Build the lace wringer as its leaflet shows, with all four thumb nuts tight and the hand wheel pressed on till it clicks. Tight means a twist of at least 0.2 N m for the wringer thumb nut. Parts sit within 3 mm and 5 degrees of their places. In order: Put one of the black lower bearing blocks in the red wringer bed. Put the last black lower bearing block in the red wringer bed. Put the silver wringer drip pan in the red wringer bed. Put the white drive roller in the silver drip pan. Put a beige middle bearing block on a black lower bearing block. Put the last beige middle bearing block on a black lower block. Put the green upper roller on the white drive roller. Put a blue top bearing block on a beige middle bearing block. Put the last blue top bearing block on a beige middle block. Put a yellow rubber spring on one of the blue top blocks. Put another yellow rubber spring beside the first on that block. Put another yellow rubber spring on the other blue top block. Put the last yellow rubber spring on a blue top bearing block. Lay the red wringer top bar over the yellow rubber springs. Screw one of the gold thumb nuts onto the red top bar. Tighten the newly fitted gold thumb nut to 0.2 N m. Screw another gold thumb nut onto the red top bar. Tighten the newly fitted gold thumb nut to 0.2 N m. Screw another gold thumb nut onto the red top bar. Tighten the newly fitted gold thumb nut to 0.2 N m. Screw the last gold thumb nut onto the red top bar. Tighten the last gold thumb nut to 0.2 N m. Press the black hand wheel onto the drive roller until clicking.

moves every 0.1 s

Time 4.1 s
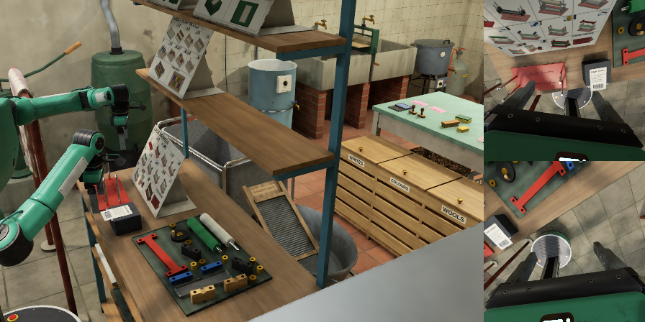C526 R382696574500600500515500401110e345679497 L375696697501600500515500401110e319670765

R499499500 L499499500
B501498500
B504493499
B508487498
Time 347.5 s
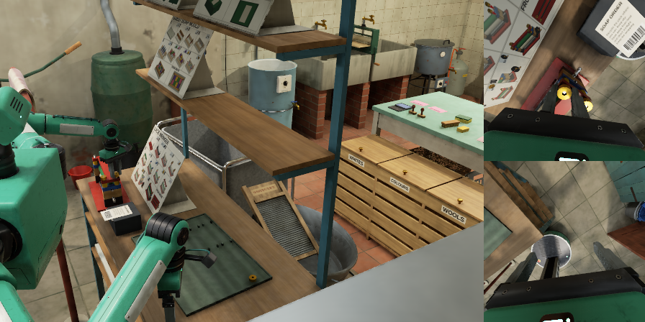C526 R460695454500600500506500400110e416679381 L361735696500600500430500428026e280659656

L499499500500551500500e501501501
L499499500500552500500
L499499500500552499500
L499499500500551499500e500499500
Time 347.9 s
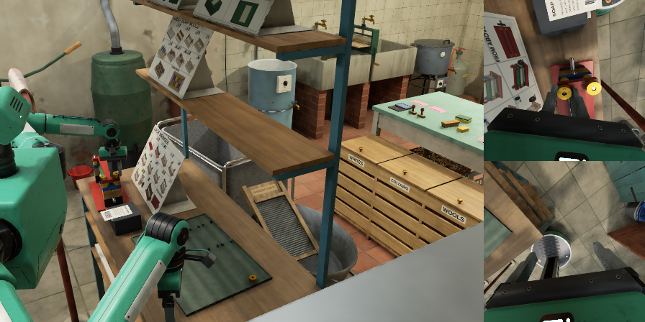C526 R460696454500600500506500400110e416679381 L361735696500600500400500499026e280658656

L499499500500551500500
L499499500500551499500e500501500
L499499500500548499500
L499499500500529499500
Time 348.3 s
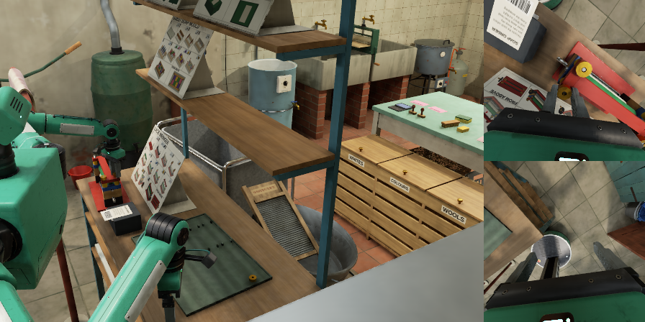C526 R460696454500600500506500400110e416680381 L361735696500600500427500569026e280658657

L499499500500510499500
hold
hold
L499499500500494499514
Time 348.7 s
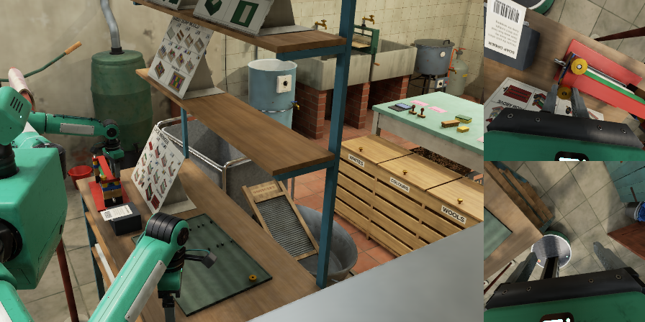C526 R460696454500600500506500400110e416679381 L361735696500600500434500575026e280657657

L499499500500485499509e500503500
L499499500500469500500
L499499499500454500500e500502500
L499499499500447500500
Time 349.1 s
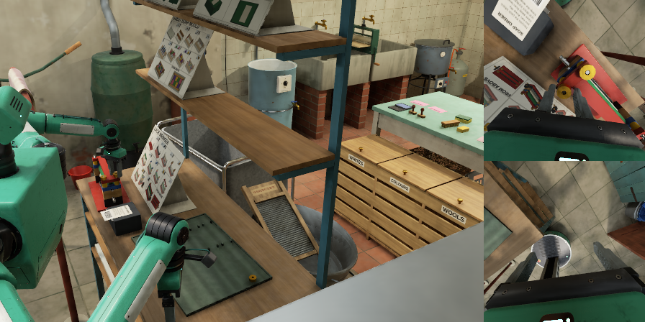C526 R460696454500600500506500400110e416680381 L361735697500600500408500539035e280658657

L499498499500446500500e500503500
L499498499500446500500
L499499499500446500500e500501500
L499499499500447501500e501502501
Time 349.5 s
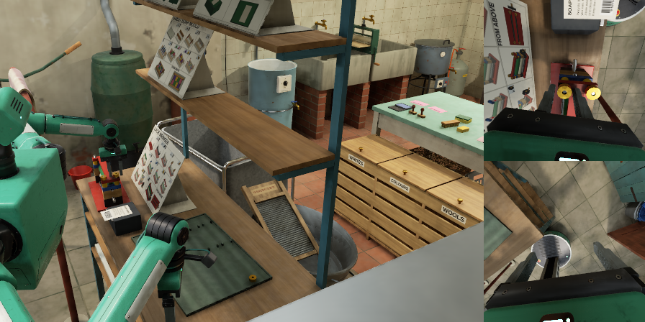C526 R460696454500600500506500400110e417680381 L361735697501600500406501467035e280658656

L499499499500447501500
L499499499500446500500e501501501
L499499499500446500500
L499499499500446500500e500502500
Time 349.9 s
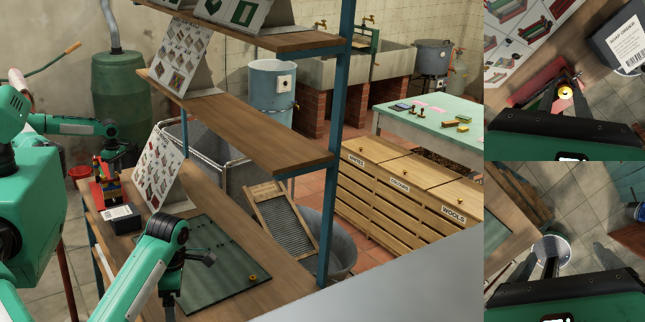C526 R460695454500600500506500400110e416679381 L361735697501600500470500405035e280658656

L499500499500446500500
L499499499500446501500e501503501
L499498499500446501500
L499499499500446500500e500502500
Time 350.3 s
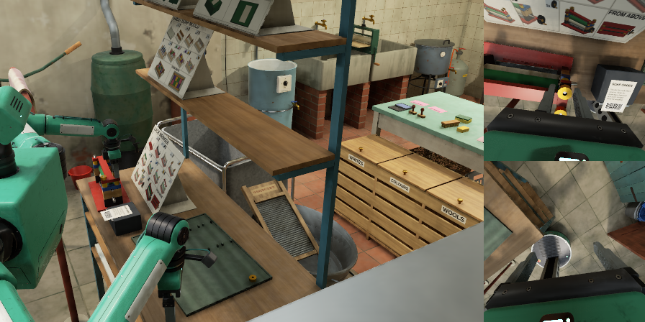C526 R460695454500600500506500400110e416679381 L361735697500600500550500413035e280659656

L499499499500446500500
L500499499500446500500e501503501
L500499500500447500500
L499499500500447500500e501502501
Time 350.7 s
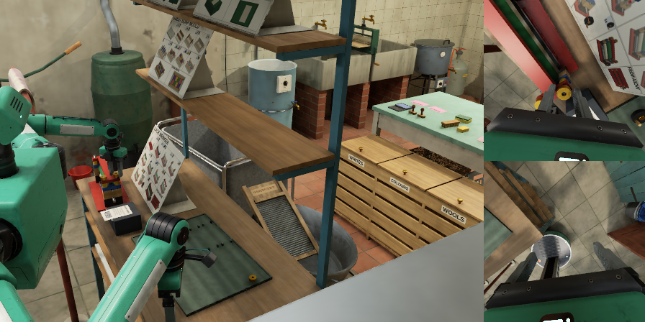C526 R460695454500600500506500400110e416679381 L361735697500600500598500478035e280660656

L498499499500446500500
L499499499500446500500e500501500
L499499499500446500500e500504500
L499498499501447500500
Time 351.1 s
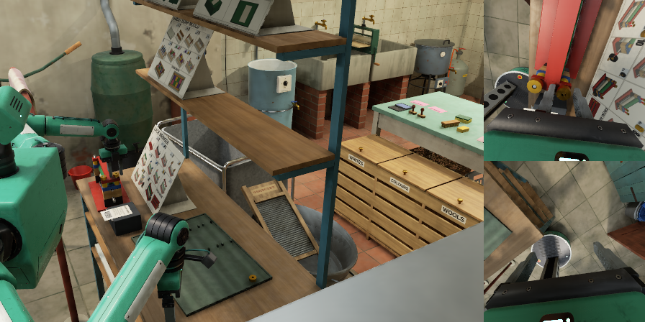C526 R460696454500600500506500400110e416679381 L361735697500600500582500558035e280661656

L499499499500446500500e500502500
L499499499500446500500
L499499499500449500500e500503500
L499499499500461500500
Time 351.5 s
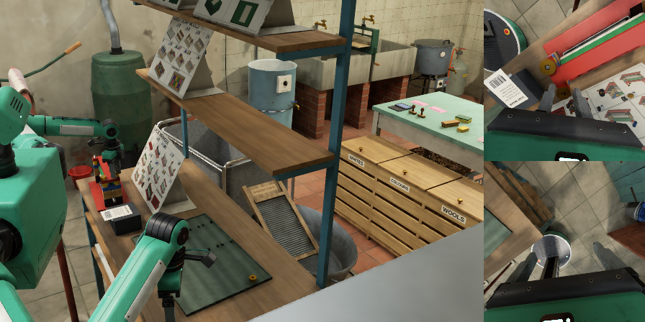C526 R460696454500600500506500400110e416680381 L361735697501600500515500599035e279661656

L499499499500477500465
L499498499500495500500
L499499499500511500500
L499499501500529500500e501501501
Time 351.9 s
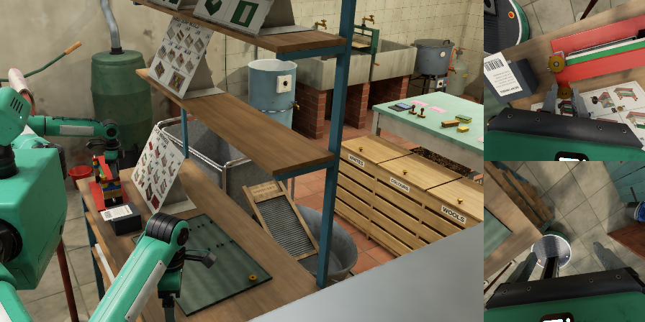C526 R460696454500600500506500400110e416680381 L361735696501600500502500600026e280661656

L499499501501544500500
L499499501501551500500e501499501
L499499501500553500500
L499499501500553499500e500499500
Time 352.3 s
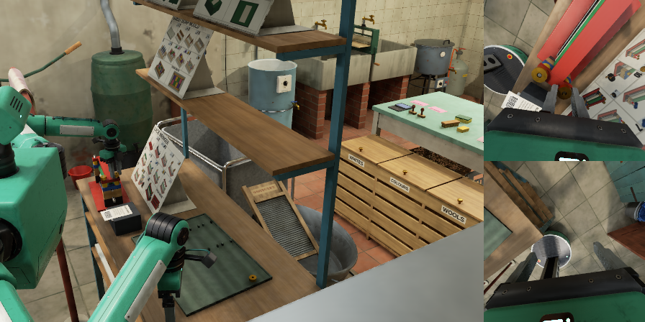C526 R460695454500600500506500400110e416679381 L361735696500600500568500574026e280661656

L499499501500552499500
L499499501500552499500e500500500
L499499501501552499500
L499499501501553499500e500499500
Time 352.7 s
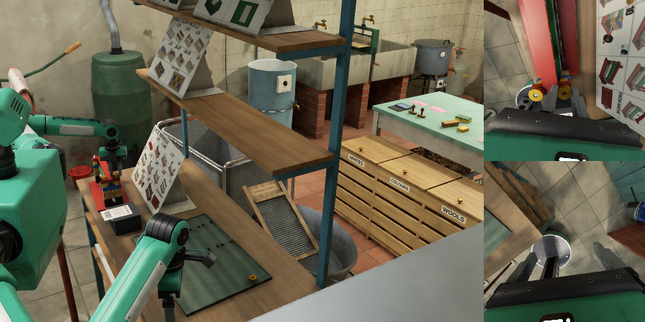C526 R460696454500600500506500400110e417680381 L361735696500600499599500514026e280660656

L499499501500553499500
L499499501500552499500e501500501
L499499501501552499500
L499499501501552499500e500500500
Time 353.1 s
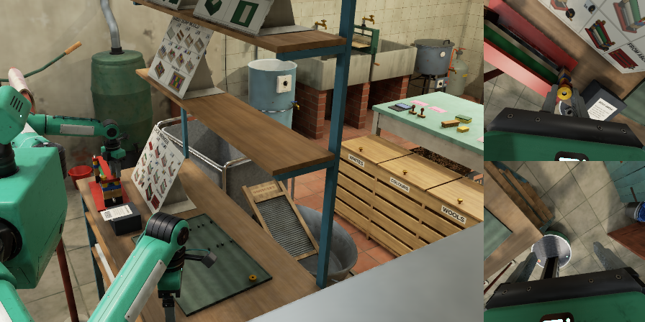C526 R460695454500600500506500400110e416679381 L361735696500600500573500432026e280659656

L499499501500552499500
L499499501500552499500e500501500
L499499501500553499500
L499499501500553499500e500499500
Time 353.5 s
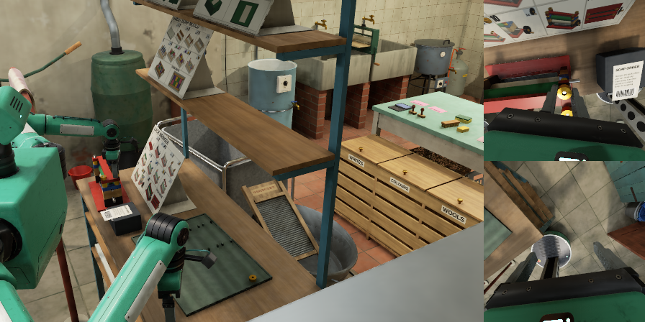C526 R460696454500600500506500400110e416679381 L361735696500600500503500400026e280659656

L499499501500552499500
L499499501500552499500e500500500
L499499501500552500500
L499499501500552500500e501500501
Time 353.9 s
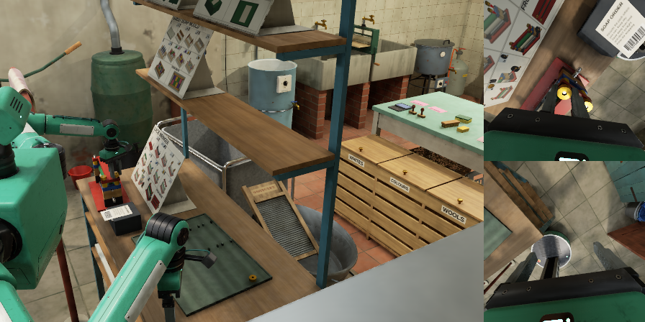C526 R460696454500600500506500400110e416679381 L361735696500600500431500428026e280658656

L499499501500552500500
L499499501500553499500e500500500
L499499501500553499500
L499499501500552499500e500499500
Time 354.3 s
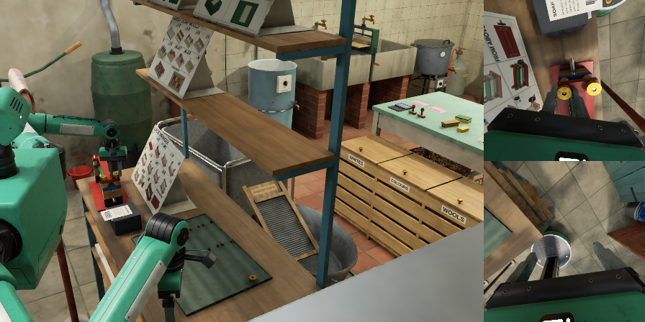C526 R460696454500600500506500400110e416680381 L361735696500600500400500498026e280658657

L499499501501552499500
L499499501501552499500e500501500
L499499501500549499500
L499499501500531499500
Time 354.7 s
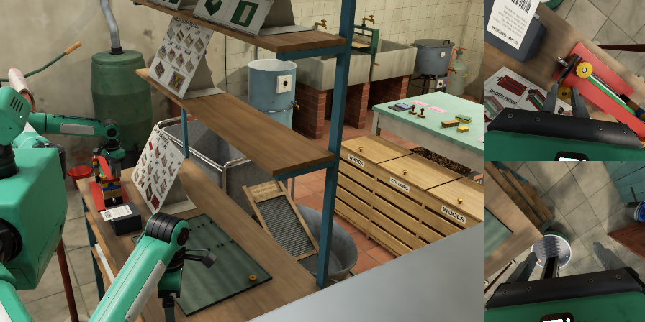C526 R460695454500600500506500400110e416679381 L361735696500600500427500568026e281657657

hold
hold
L499499501500501499500
hold
L499499500500500500500
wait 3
L499499499
hold
hold
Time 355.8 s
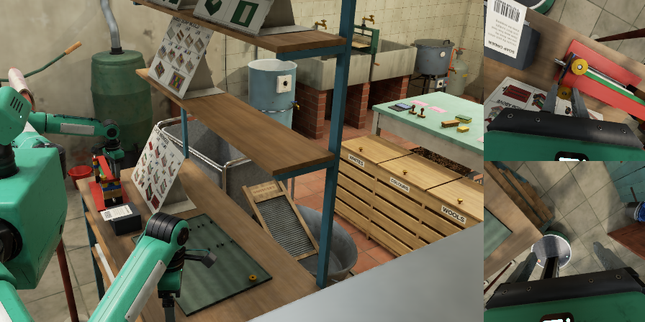C526 R460696454500600500506500400110e416679381 L361735696500600500433500574026e281657657

hold
L499499499500499500514
L499499500500495499509
L499499501500487499500
L499499500500470500500e501500501
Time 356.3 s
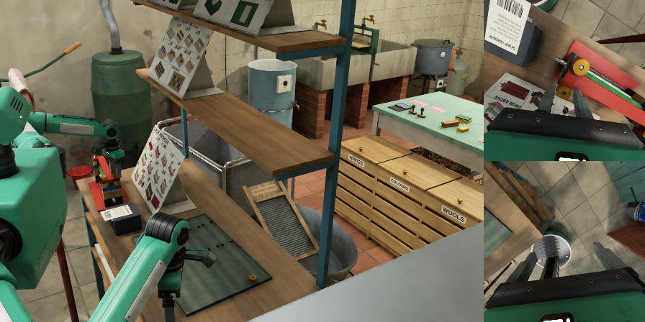C526 R460696454500600500506500400110e416679381 L361735697501600500426501567035e280657657

L499499499500454500500
L499499499500448500500e500502500
L499499499500446501500
L499499499500446501500e501502501
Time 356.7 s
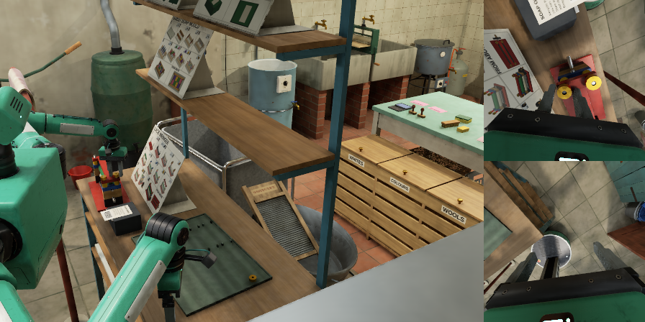C526 R460696454500600500506500400110e416680381 L361735697500600500400500498035e281657657

L499499499500446500500
L499499499501447500500e500501500
L499499499500447501500
L499499499500446500500e500502500
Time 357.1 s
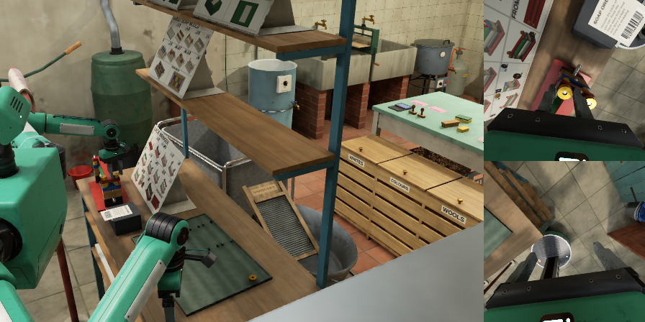C526 R460696454500600500506500400110e416679381 L361735697500600500434500425035e280657657

L500499500500446500500
L499498499500446500500e500502500
L499498499500447500500
L499499499500446500500e501501501
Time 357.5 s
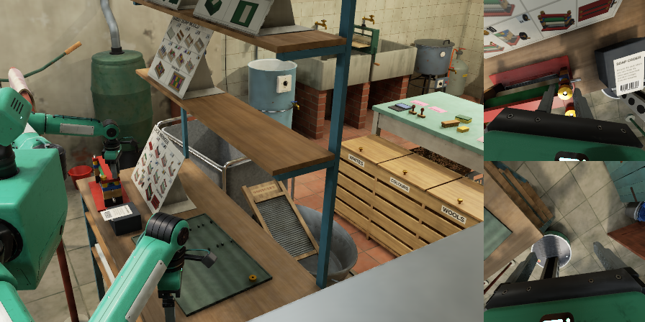C526 R460696454500600500506500400110e417680381 L361735697501600500510500401035e280658656

L499499499500446501500
L499499499500447500500e500502500
L499500499500446500500
L499499499500446500500e500502500
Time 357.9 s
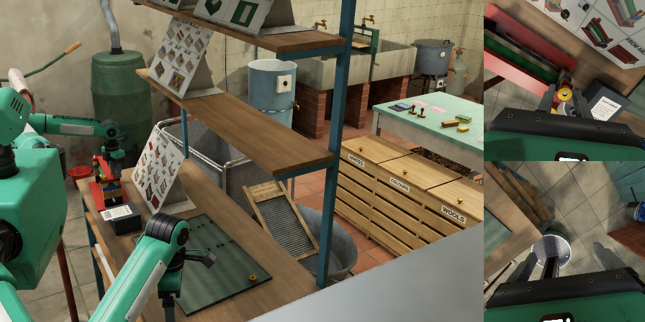C526 R460696454500600500506500400110e417680381 L361735697500600500581500441035e280658656

L499498499500446500500
L499499499500446500500e501502501
L499499499500447500500
L499499500500447500500e501502501
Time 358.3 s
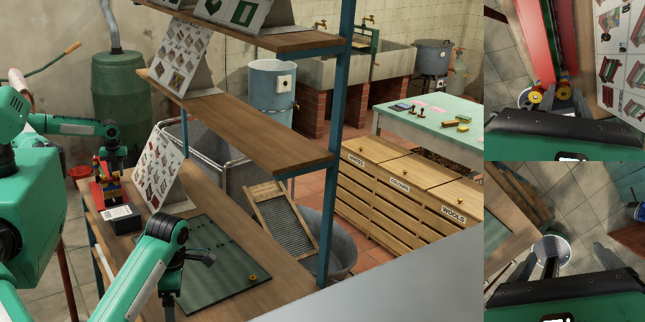C526 R460695454500600500506500400110e416679381 L361735697500600500598500519035e280658657

L499499499500446500500
L500499499500446500500e500502500
L499499499500446500500
L499498499500446500500e500503500
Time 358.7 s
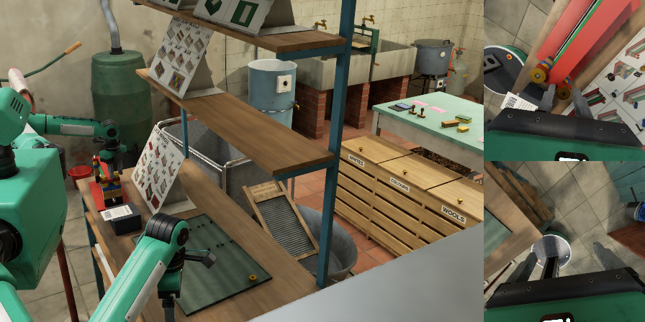C526 R460696454500600500506500400110e416680381 L361735697501600500552500585035e280659656

L499498499500449500500
L499500499500461500500
L499500499500477500465e500502500
L499499499500495500500
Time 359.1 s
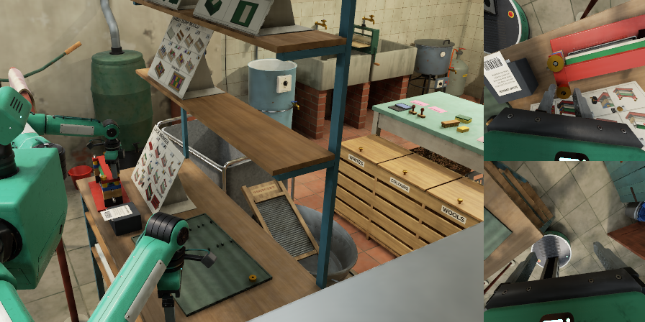C526 R460696454500600500506500400110e417680381 L361735696501600499495501600026e280659656

L499498501501511500500
L499499501501529500500
L499499501501544500500e501499501
L499499501500551500500
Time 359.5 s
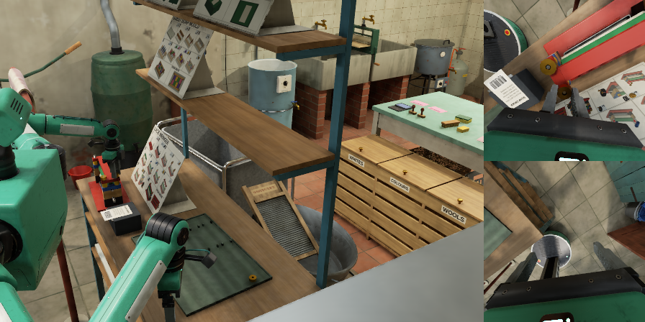C526 R460696454500600500506500400110e417680381 L361735696500600500534500594026e280659656

L499499501500552499500e501500501
L499499501500553499500
L499499501501553499500e500500500
L499499501501552499500
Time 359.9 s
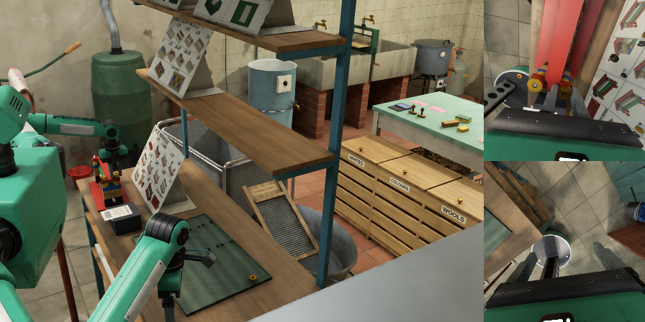C526 R460696454500600500506500400110e416679381 L361735696500600500591500542026e280659657

L499499502500552499500e500501500
L499499502500552499500
L500499502501552499500e500500500
L500499502501553499500
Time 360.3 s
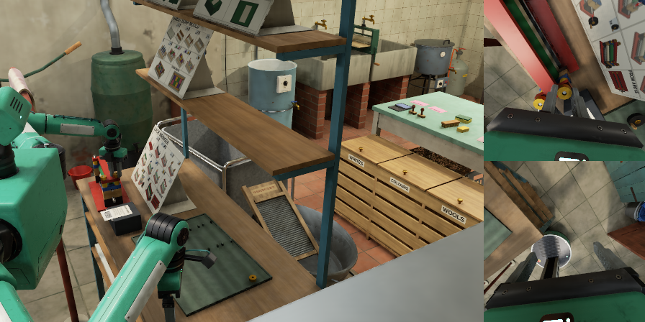C526 R460696454500600500506500400110e416680381 L361735696500600499594500466026e281658657

L500499502501553499500e500501500
L500499501500552499500
L500499501500552499500e500501500
L500499501500553499500
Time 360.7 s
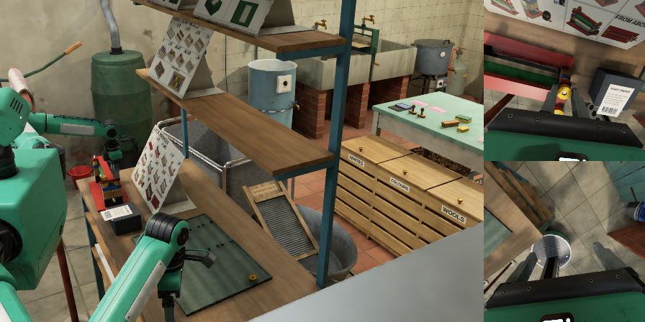C526 R460696454500600500506500400110e417680381 L361735696499600500541500409026e281658657

L500499501500553498500e500500500
L500499501500552499500
L500499501500552499500e500501500
L500499501500553499500
